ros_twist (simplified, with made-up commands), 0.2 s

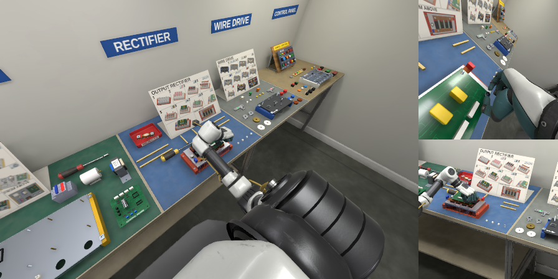R 418 -449 84, 2 -9 -100, 19 -98 9, 7, tips 18 31 107, 18 63 107, 7 43 73, -10 40 65, -22 40 56. Base. Head -40 48. Camera 52 -55 699, 51 -43 -74, -64 -77 0

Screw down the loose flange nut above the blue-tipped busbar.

twist: {linear: {x: 0.013, y: -0.007, z: 0.009}, angular: {x: 0.00, y: 0.01, z: 1.69}}
gripper: {position: 0.007}
thumb: {thumb_x: 0.000, thumb_y: 0.000, thumb_z: 0.000}
index: {index_x: 0.000, index_y: 0.000, index_z: 0.000}
middle: {middle_x: 0.000, middle_y: 0.000, middle_z: 0.000}
ring: {ring_x: 0.000, ring_y: 0.000, ring_z: 0.000}
little: {little_x: -0.001, little_y: -0.001, little_z: 0.007}
cmd_vel: {linear: {x: 0.000, y: 0.000}, angular: {z: 0.00}}
head: {pan: 0.00, tilt: 0.00}
